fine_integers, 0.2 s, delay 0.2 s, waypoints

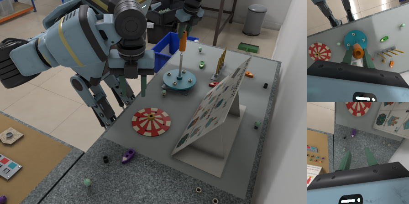R 399 -416 1130, -1 0 -100, 89 47 -1, 42. L 347 83 1077, -22 13 -97, 50 87 0, 29. Base. Camera 687 -847 1549, -35 66 -66, 88 47 0
39883,-41606,112951,-16181,-26781,56,4178,34715,8304,107733,-7430,-27935,-987,2859,0,0,0

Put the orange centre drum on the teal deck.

39883,-41576,112913,-16180,-26777,60,4178,34630,8459,106574,-7430,-27936,-981,0,-11,-19,0
